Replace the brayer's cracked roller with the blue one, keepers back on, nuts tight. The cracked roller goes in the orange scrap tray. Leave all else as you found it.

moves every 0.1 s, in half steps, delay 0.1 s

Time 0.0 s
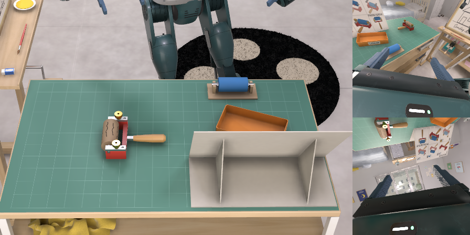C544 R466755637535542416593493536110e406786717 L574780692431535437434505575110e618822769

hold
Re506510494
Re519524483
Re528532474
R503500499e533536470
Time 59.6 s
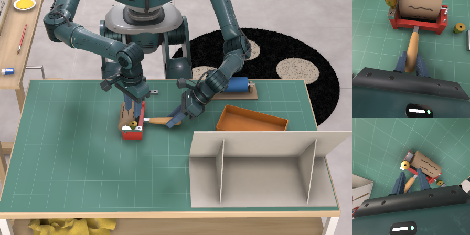C544 R471815579500600501435500576032e417767629 L499837593432573489504518598025e560817667

R500500491497590501500
R503500499498608499500
R502500501498612499500
R500502500500612500500
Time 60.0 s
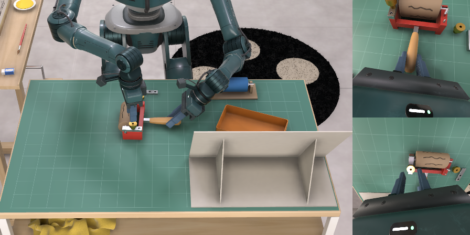C544 R471815577500600500496500600032e418767629 L499837593432573489504518598025e560817667

R500500500500612500500
R500500500500612500500
R500500500499614502500
R500502500499614502500
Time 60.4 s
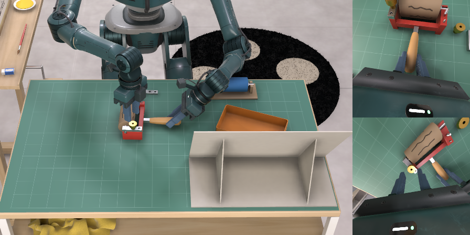C544 R471815577500600500563500578032e418768629 L499837593432573489504518598025e560817667

R500500500498606499500
R500500500498566499500
R500500500500524500500
hold
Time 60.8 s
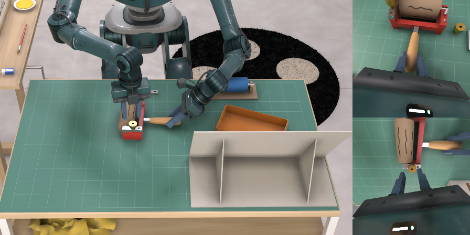C544 R471815577500600499598500518032e418768629 L499837593432573489504518598025e560817667

hold
R501500498500500500500
hold
hold
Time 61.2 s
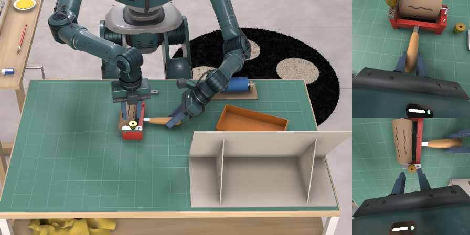C544 R471815577500600500599500517032e419768629 L499837593432573489504518598025e560817667

hold
R503514499
R505530498500502500500
R503534499
R503528499
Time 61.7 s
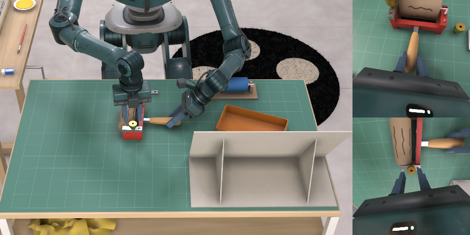C544 R472820576500600500599500516032e419770629 L499837593432573489504518598025e560817667

R500524500
R500520500
R500512500
hold
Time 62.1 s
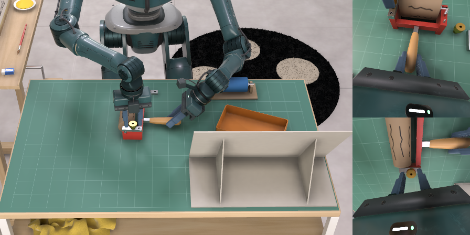C544 R472824576500600500599500516032e419772629 L499837593432573489504518598025e560817667

hold
R500500500500500500468
hold
hold
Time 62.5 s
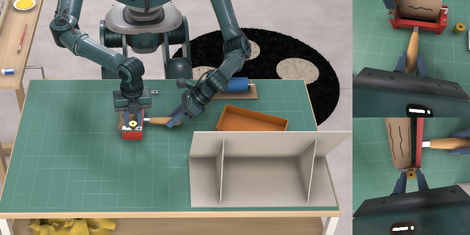C544 R471824576500600500599500516023e419772629 L499837593432573489504518598025e560817667

hold
R503500499501494498500
R503500499501456498500
R502500501500416500500
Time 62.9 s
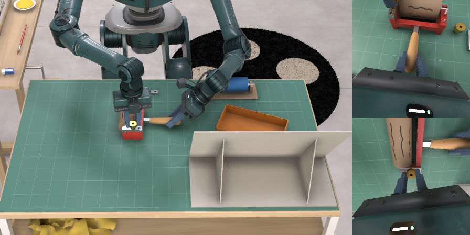C544 R471824576500600500596500529022e419772629 L499837593432573489504518598025e560817667

R502500501500396500500
R500500500500392500500
R500500500502390501500
R500500500502390501500
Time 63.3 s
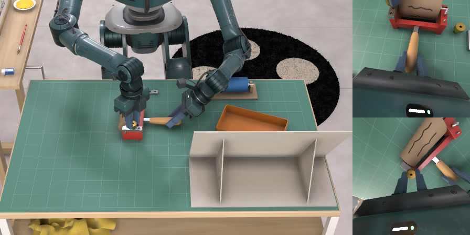C544 R472824576500600500547500588022e419771629 L499837593432573489504518598025e560817667

R500500500500392500500
R500500500500392500500
R500500500500392500500
R501500498502392501500
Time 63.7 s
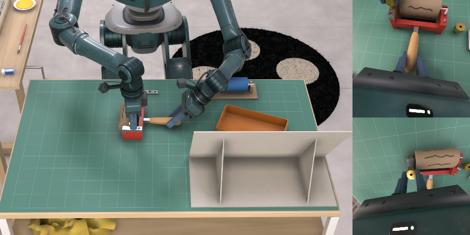C544 R472824576500600500470500595022e419771629 L499837593432573489504518598025e560817667

R501500498502390501500
R501500498502390501500
R500500500502392501500
R500500500502392501500
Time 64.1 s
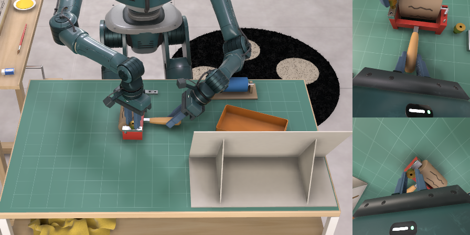C544 R472824576500600500410500544022e419770629 L499837593432573489504518598025e560817667

R500500500502392501500
R501500498502390501500
R501500498502390501500
R501500498500398500500
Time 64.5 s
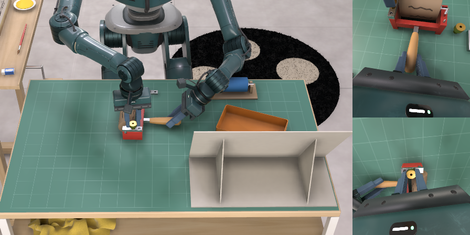C544 R472824576500600500406500466022e419770629 L499837593432573489504518598025e560817667

R501500498500436500500
hold
hold
R501500498500500500500
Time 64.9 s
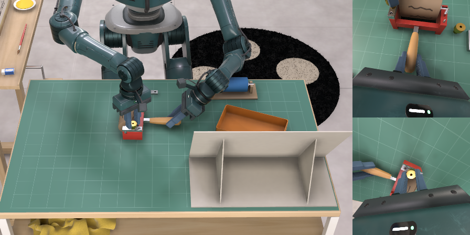C544 R471824576500600500419500441022e419769629 L499837593432573489504518598025e560817667

hold
hold
R501500498500502500511
hold
hold
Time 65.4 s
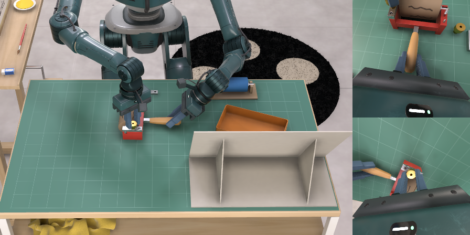C544 R471824576500600500420500441022e419769629 L499837593432573489504518598025e560817667

hold
R500500500500508500500
R500500500500546500500
R500500500500588500500
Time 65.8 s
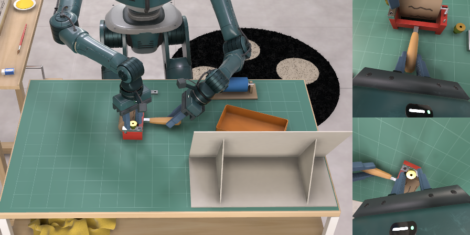C544 R472824576500600500416500446033e419769629 L499837593432573489504518598025e560817667

R500502500500608500500
R500502500500612500500
R500500500500614500500
R500500500499614502500
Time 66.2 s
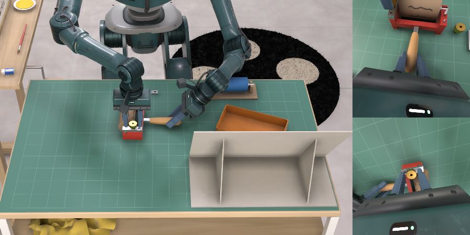C544 R472824576500600500402500521033e419770629 L499837593432573489504518598025e560817667

R500500500499612502500
R502502501498612499500
R502500501498612499500
R500500500500612500500
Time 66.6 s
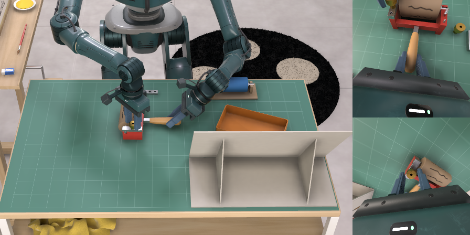C544 R472824576500600500450500587033e419770629 L499837593432573489504518598025e561817667

R500500500500614500500
R500502500500614500500
R500500500498612499500
R500500500498612499500
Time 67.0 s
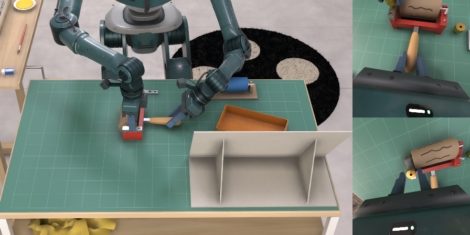C544 R472824576500600500531500595033e419771629 L499837593432573489504518598025e560817667

R500500500500614500500e499510502
R500500500500614500500
R501500498500612500500
R500500500500612500500
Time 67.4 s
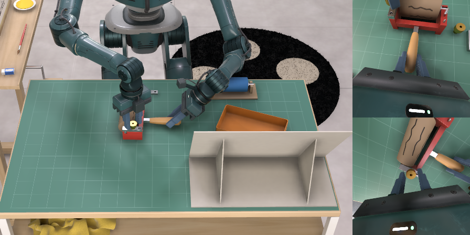C544 R472824576500600500591500541033e419772629 L499837593432573489504518598025e561818667

R500502500499612502500
R500502500499612502500
R500500500500614500500
R500500500500614500500
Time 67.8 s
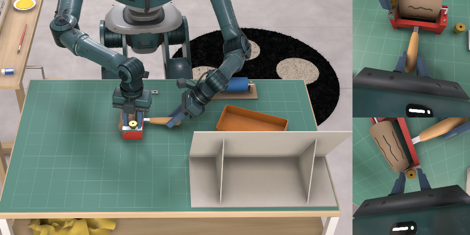C544 R472824576500600500592500461033e419773629 L499837593432573489504518598025e561818667

R500500500500612500500
R503500499498612499500
R501500498498612499500
R500500500500614500500
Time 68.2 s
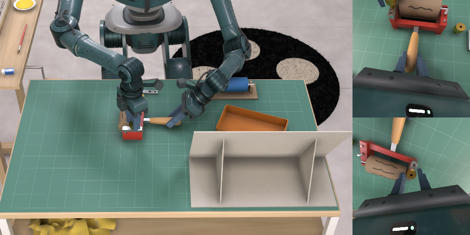C544 R472824576500600500542500409033e419773629 L499837593432573489504518598025e561818667

R500500500500614500500
R500500500500604500500
R500500500500566500500
R500500500500524500500
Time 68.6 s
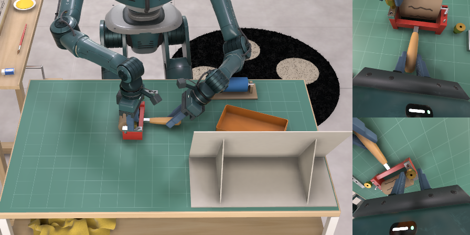C544 R472824576500600500457500410033e419774629 L499837593432573489504518598025e561818667

hold
hold
R500502500500500500468
hold
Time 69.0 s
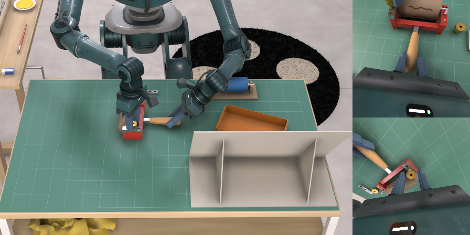C544 R472824576500600500453500412029e419775629 L499837593432573489504518598025e561818667

hold
hold
R500500500500492500500
R500500500502454501500
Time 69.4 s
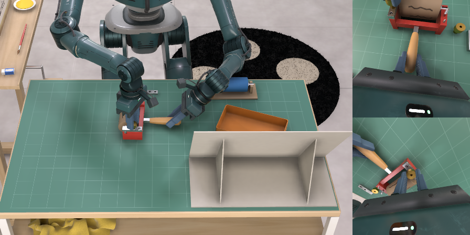C544 R472824576500600500454500411023e419775629 L499837593432573489504518598025e561818667

R500500500502412501500
R500500500500392500500
R500500500500388500500
R500500500502386501500
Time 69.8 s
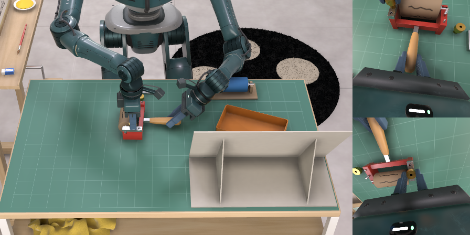C544 R472824576500600500525500403023e419774629 L499837593432573489504518598025e561818667

R500500500502386501500
R500500500502388501500
R500500500502388501500
R500500500502388501500
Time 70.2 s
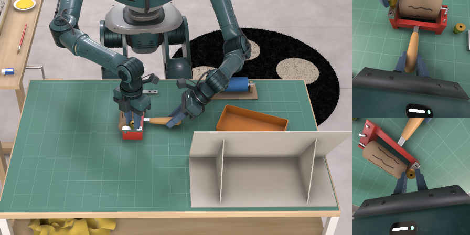C544 R472824576500600500588500453023e419772629 L499837593432573489504518598025e560818667

R500500500502386501500
R500500500502386501500
R500500500500388500500
R500500500500388500500
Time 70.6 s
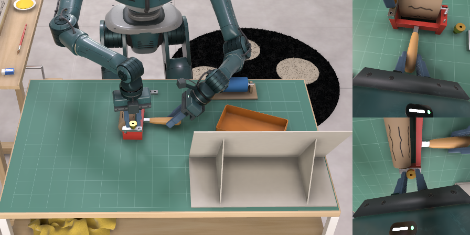C544 R472824576500600500594500534023e419772629 L499837593432573489504518598025e561818667

R501500498500388500500
R501500498500388500500
R503500499500386500500
R502498501500386500500
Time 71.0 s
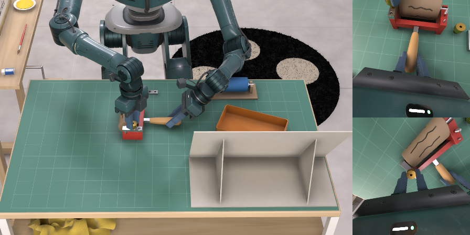C544 R471824576500600500538500593023e419771629 L499837593432573489504518598025e560818667

R502498501500386500500
R502498501500388500500
R502498501500388500500
R502498501502388501500
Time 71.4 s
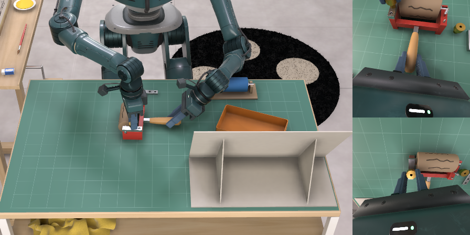C544 R471824576500600500457500590023e419770629 L499837593432573489504518598025e561818667

R502498501502386501500
R502498501500386500500
R502498501500388500500
R502498501502388501500
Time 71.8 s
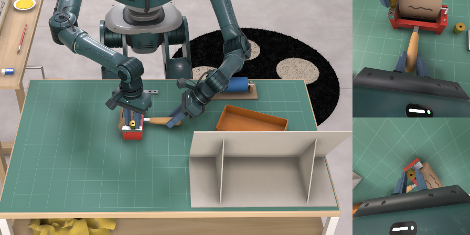C544 R471824576500600500404501529023e418770629 L499837593432573489504518598025e561817667

R502498501502388501500
R500498500502386501500
R500498500500394500500
R500498500499434502500
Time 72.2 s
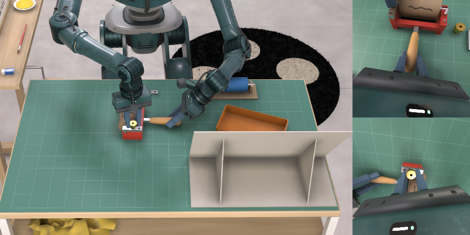C544 R472824576500600500413500450023e419769629 L499837593432573489504518598025e560817667

R500498500499476502500
hold
hold
R501498498500500500510
R501498498500500500509
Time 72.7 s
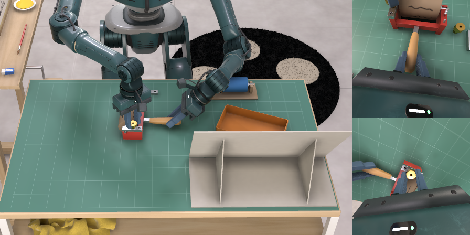C544 R472824576500600500419500441023e419769629 L499837593432573489504518598025e560817667

R500500500
hold
R500502500499508502500
R500500500499546502500
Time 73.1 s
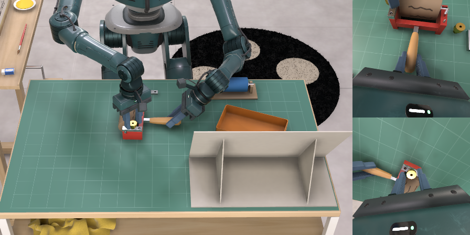C544 R472824576500600500419500442032e419769629 L499837593432573489504518598025e560817667

R500500500500588500500
R500500500500608500500
R500502500500612500500
R500502500498612499500
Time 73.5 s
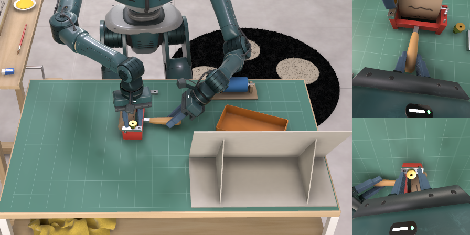C544 R472824576500600500400500490032e419769629 L499837593432573489504518598025e560817667

R500502500498612499500
R500500500500614500500
R500500500500614500500
R500502500500612500500
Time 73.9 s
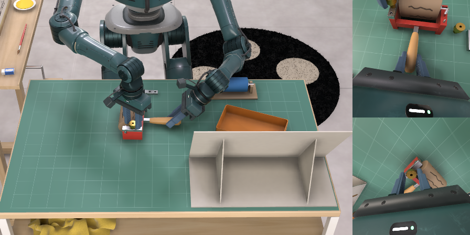C544 R472824576500600500434500575032e419770629 L499837593432573489504518598025e560817667

R500502500500612500500e499510502
R501500498498612499500
R500500500498612499500
R500500500500612500500
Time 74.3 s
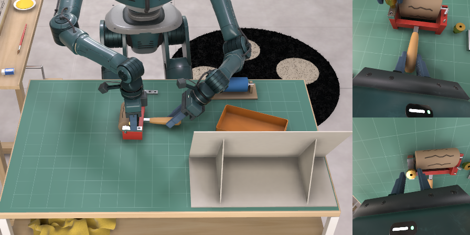C544 R472824576500600500500500600032e419771629 L499837593432573489504518598025e560817667

R500500500500612500500
R503500499500612500500
R500500500500612500500
R500500500500612500500
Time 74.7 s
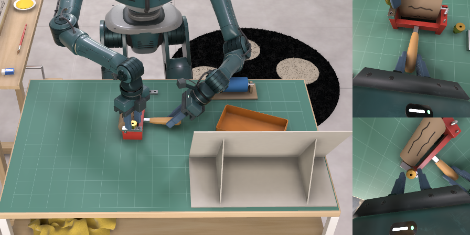C544 R472824576500600500580500560032e419772629 L499837593432573489504518598025e560817667

R500500500499614502500
R500500500499614502500
R500500500500612500500
R500502500498612499500
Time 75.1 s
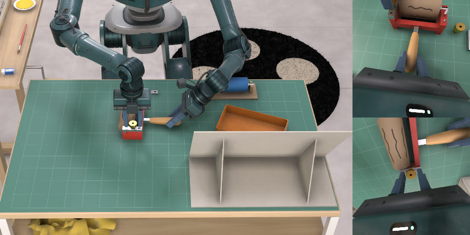C544 R472824576500600500598500481032e419772629 L499837593432573489504518598025e560817667

R500502500500614500500
R500500500500614500500
R500500500500612500500
R500500500500612500500
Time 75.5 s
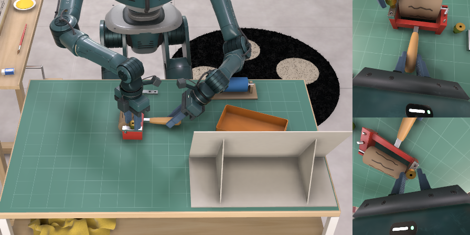C544 R472824576500600500552500414032e419773629 L499837593432573489504518598025e560817667

R500500500500612500500
R503500499500612500500
R502500501500604500500
R500500500500566500500
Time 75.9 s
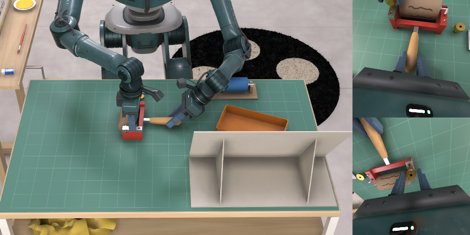C544 R472824576500600500472500404032e419774629 L499837593432573489504518598025e560817667

hold
R500500500500504500500
hold
hold
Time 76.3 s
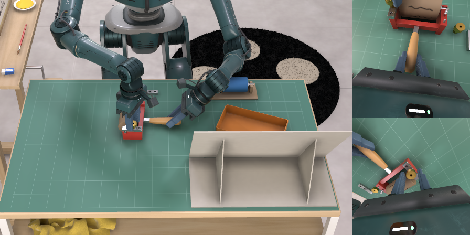C544 R472824576500600500454500411032e419774629 L499837593432573489504518598025e560817667

R500500500500498500468
hold
hold
hold
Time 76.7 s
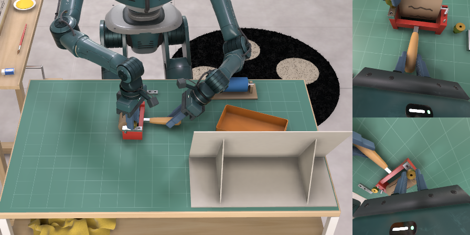C544 R472824576500600500454500411022e419774629 L499837593432573489504518598025e560817667

R500500500500494500500
R500500500500454500500
R500500500500412500500
R500500500500392500500
